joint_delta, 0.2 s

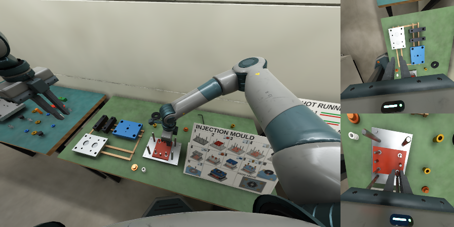R joints 91 17 -118 117 -103 65 32, 461 -32 920, 1 0 -100, 94 -33 1, 17. L joints 122 69 -108 120 -74 95 -60, 477 395 1202, 0 0 -100, 94 -33 0, 17. Torso joints 818. Base. Camera 134 -5 1542, 67 -7 -74, -10 -100 0

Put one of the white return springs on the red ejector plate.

R517506511513517508500500 L497505499501493500496500 B500500500
